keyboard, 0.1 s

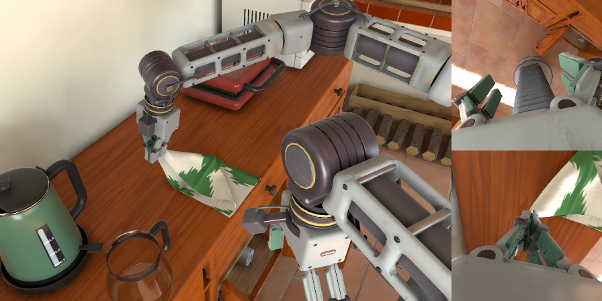R -171 608 725, -18 98 12, 81 21 -54, 2. L 106 487 301, 0 100 0, -26 0 97, 112. Camera 732, 0 64 77, 100 0 0

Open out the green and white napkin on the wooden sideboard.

R> a14 f13 w9 i1 j1 x2
